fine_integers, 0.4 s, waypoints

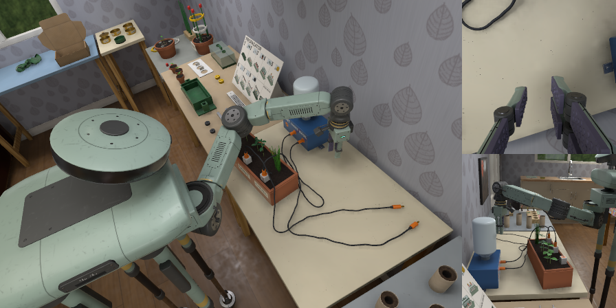R 786 50 148, 2 5 -100, 31 95 5, 28. Base. Camera 264 -564 1001, 14 69 -71, 90 -39 -20
78648,4961,14785,4875,30941,817,2824,0,0,0

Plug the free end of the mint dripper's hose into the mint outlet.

78691,4870,14765,4880,30943,835,2824,1639,-4544,0
